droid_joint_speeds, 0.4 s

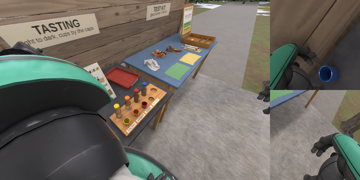R joints 81 49 -68 110 -120 82 -130, 519 -135 312, 0 0 -100, 99 14 0, 50, tips 15 14 124, 24 79 125, 6 79 126, -10 40 66, -21 39 59. L joints 56 95 -115 40 124 -27 21, 94 887 79, -15 -4 -99, -19 -98 7, 54, tips 15 -12 125, 24 -81 126, 6 -81 125, -10 -41 66, -21 -39 59. Torso joints 345. Base. Head 45 45. Camera 73 57 583, 47 50 -73, 71 -71 -3

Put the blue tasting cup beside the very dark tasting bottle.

[0.00, 0.00, 0.00, 0.00, 0.00, 0.00, 0.00, 0.48, 0.000, 0.000, 0.000, 0.000, 0.000, 0.000, 0.000, 0.000, 0.000, 0.000, 0.000, 0.000, 0.000, 0.000, 0.000, -0.03, -0.06, -0.10, -0.04, 0.19, 0.07, -0.07, 0.44, 0.000, 0.000, 0.000, 0.000, 0.000, 0.000, 0.000, 0.000, 0.000, 0.000, 0.000, 0.000, 0.000, 0.000, 0.000, 0.000, 0.000, 0.000, 0.000, 0.00, 0.00]
